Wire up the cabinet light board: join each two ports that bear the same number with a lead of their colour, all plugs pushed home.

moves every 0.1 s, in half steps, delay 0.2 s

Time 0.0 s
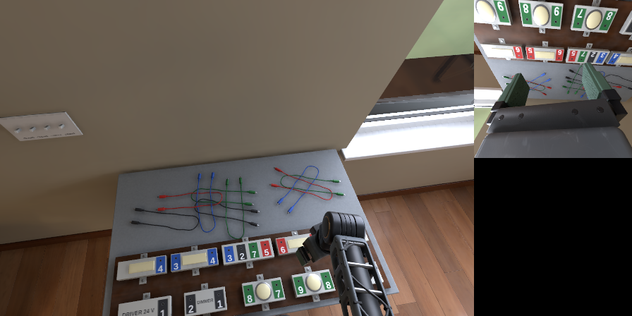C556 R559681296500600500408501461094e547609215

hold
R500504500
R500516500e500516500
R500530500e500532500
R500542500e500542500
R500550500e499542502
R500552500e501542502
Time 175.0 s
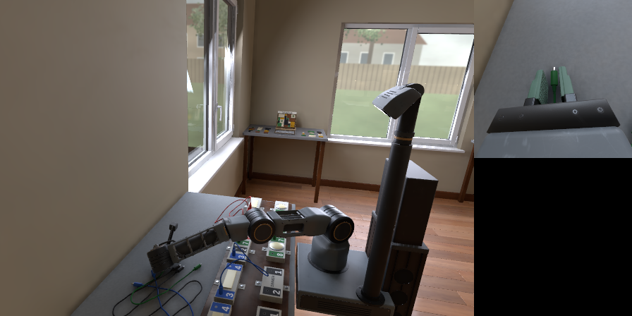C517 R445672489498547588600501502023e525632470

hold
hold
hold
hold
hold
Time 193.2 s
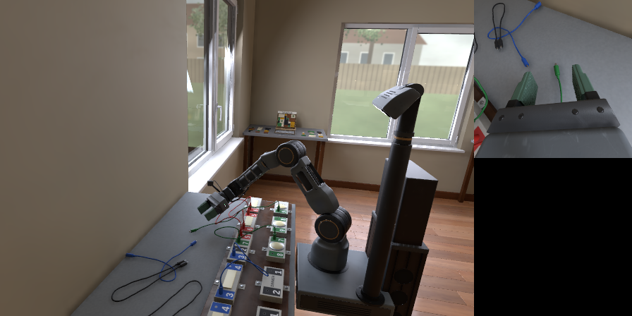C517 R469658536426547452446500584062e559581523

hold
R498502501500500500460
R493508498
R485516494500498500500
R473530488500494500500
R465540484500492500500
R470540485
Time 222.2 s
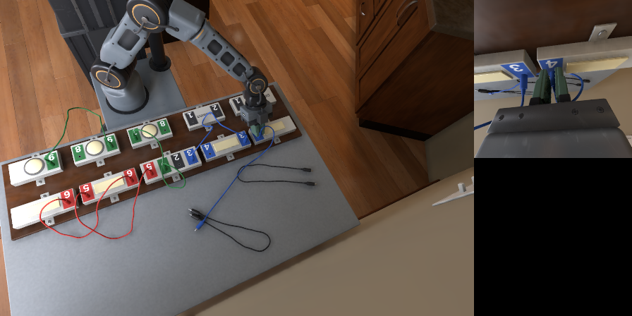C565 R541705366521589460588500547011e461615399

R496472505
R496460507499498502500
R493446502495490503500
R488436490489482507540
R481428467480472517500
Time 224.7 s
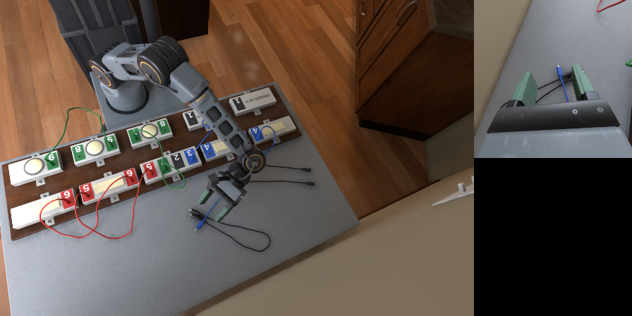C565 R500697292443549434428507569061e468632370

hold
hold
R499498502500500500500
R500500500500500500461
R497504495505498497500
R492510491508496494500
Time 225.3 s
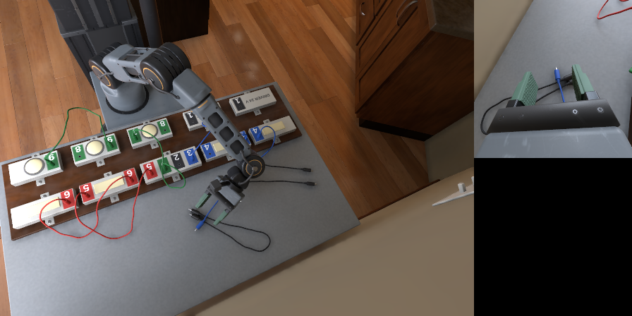C565 R499699291441547434426500567061e470635369

R484518485514496489500
R477528479521494485500
R474530474522490484500
R475528474520490483500
R479530479515494486500
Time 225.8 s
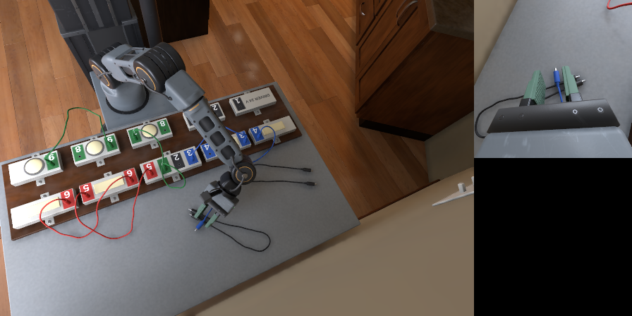C565 R495704286449560439422498563027e466634367

R486528485510496488500
R493526494
R497522497
R500518500
R500512500
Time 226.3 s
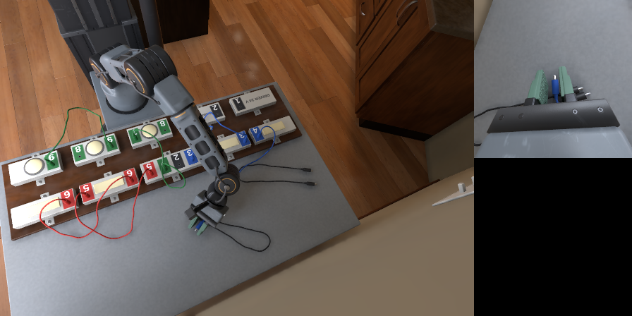C565 R491711282458570443419500559022e462632363

R502506501
hold
hold
R500502500502500501478
hold
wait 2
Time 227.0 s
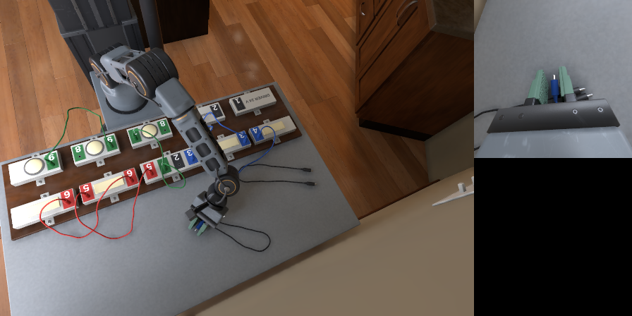C565 R491713282458570443419500559022e463634362

R499502502500500500500
hold
hold
hold
R500494500
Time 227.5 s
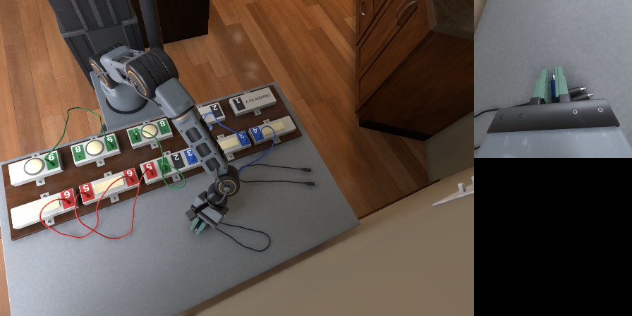C565 R491713282458570443419500559011e463634362

R500484500500500500500
R501462496497500497500
R502446494495500494500
R503442489495500494500
R505454483495502496500
R504492478498502499500
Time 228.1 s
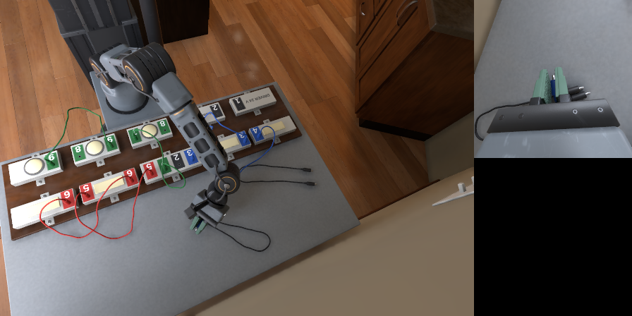C565 R492706282460570442419503559011e461630364

R501530477503502503500
R493548475505500506500
R486548477505500506500
R484536478503500503500
R486524483
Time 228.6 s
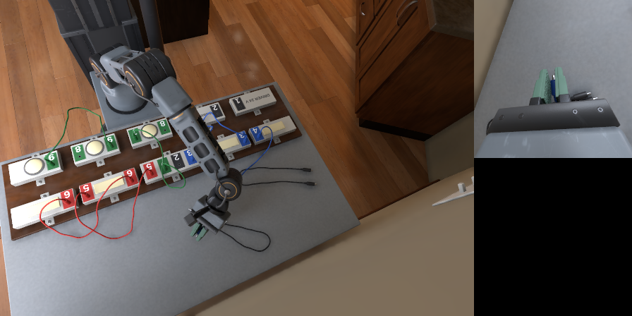C565 R492706276458570442420502560011e461634361

R492516491
R497510497500500500515
hold
hold
hold
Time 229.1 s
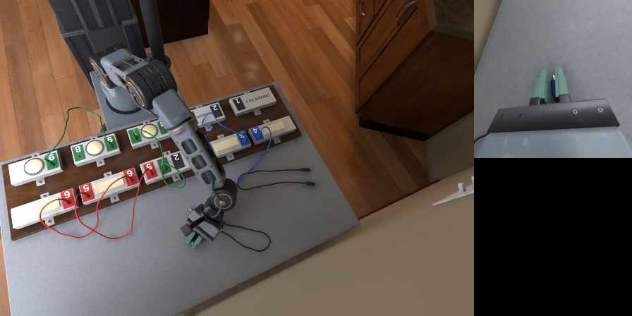C565 R489713272457570443420500560011e462639357

hold
hold
hold
R500494500
R501482502500500500536
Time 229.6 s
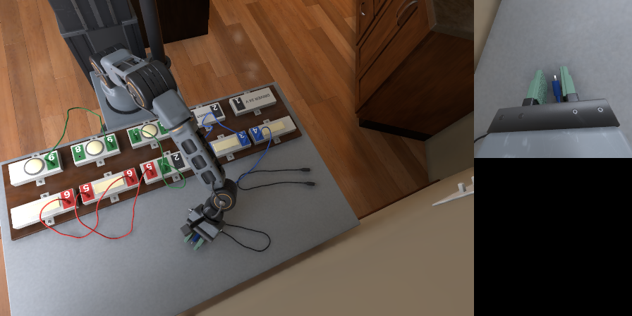C565 R489713272457570443420500560026e462639357

R506458508493502504500
R514438517484502510500
R527436535476500516500
R538448549471500521500
R535474544475500520500
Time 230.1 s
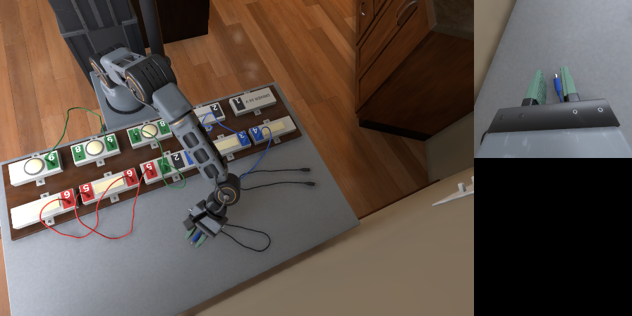C565 R490705274454566440421501561032e462635360

R522500530485498514500
R509508513
hold
R500500500499500502500
hold
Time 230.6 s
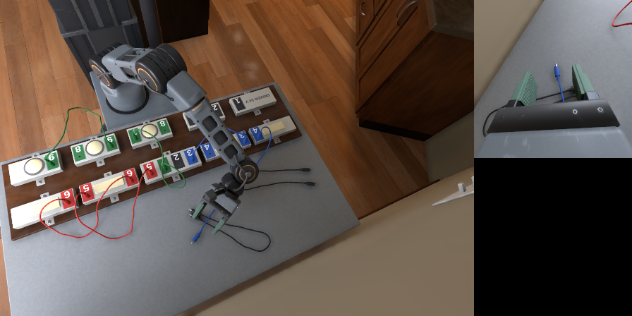C565 R498699284447547429420500560062e467635367

hold
R493508494500500500460
R489518488500498500500
R480532482500496500500
R476540476501494498500
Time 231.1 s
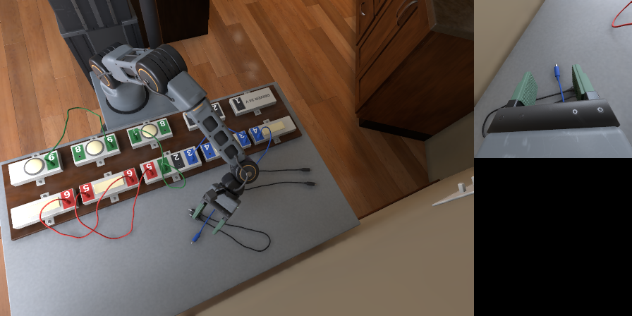C565 R497699283447546429420500560062e468635366

R480538477501494498500
R484532483
R491528489
R495524490
R497516495
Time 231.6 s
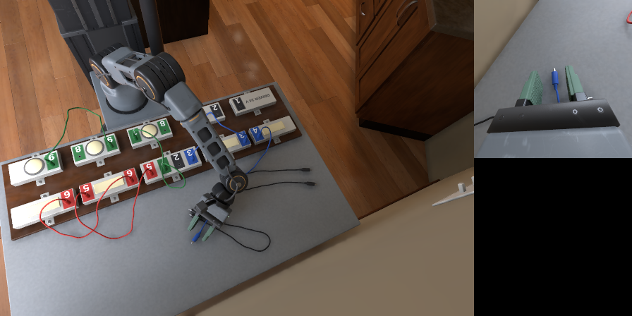C565 R492709278450547427418500557037e466638362

R499512498
hold
hold
R500502500502500501478
hold
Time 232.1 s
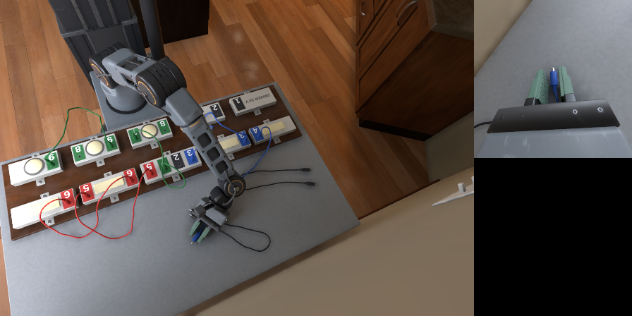C565 R491712276450547427417500556022e467640361

hold
hold
hold
hold
R498502499
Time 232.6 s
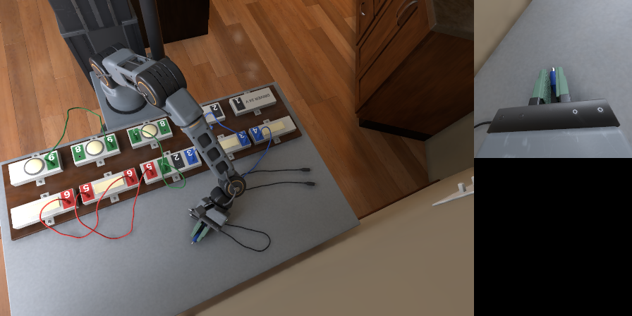C565 R492712276450547427417500556012e467640361

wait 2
R498496499
R498488499500500500500
R499472502499500498500
R502460507497504491500
R504450516495508475500
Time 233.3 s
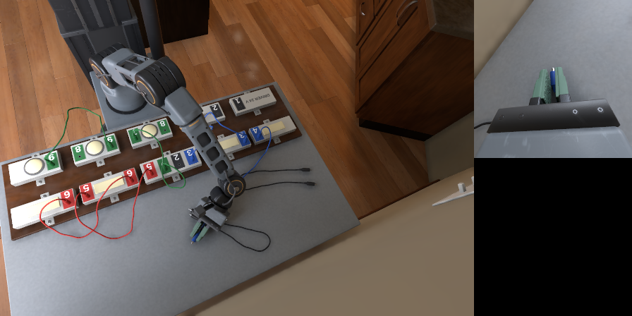C565 R491711276450547427417500556011e467640361

R503446526492514462500
R503444539490520449500
R506450550491524441500
R508452559492528437500
R506456562494530436500
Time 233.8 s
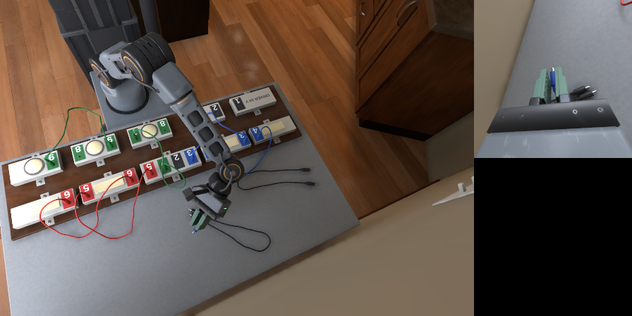C565 R492697284459557429430531565011e461628368

R507460567496530436500
R507464569498530437500
R508468571502532438500
R509472576504534439500
R508478578506534439500
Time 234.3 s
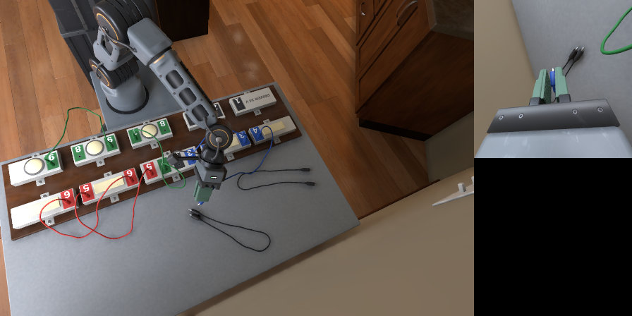C565 R494686302481573434480563575011e448613382

R508482579510534438500
R509488580513536441500
R509494582515538442500
R510502586519538443500
R508510586524538447500
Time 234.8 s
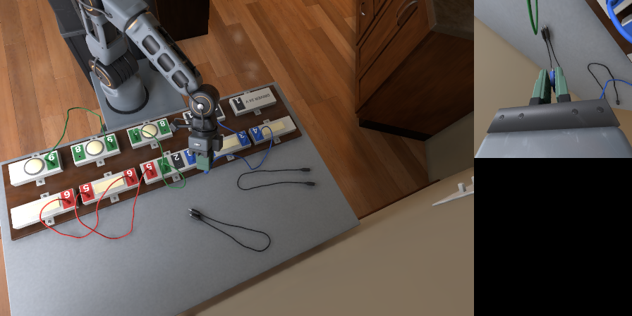C565 R496681324506582443541550576011e434605396

R508526578526538454500
R507538567526536462500
R504544549523528473500
R502546530515518484500
R500536513509510492500
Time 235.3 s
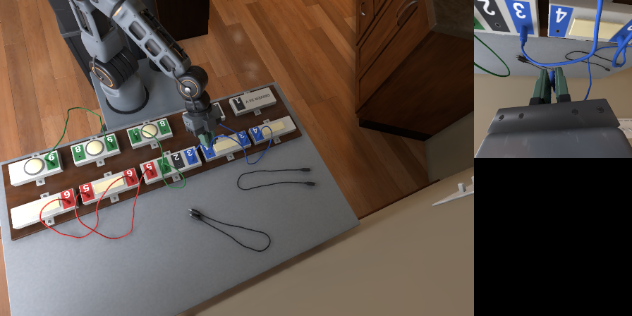C565 R498687344525586455579508560011e423602405

R501524504
R499510502
hold
R498500499
hold
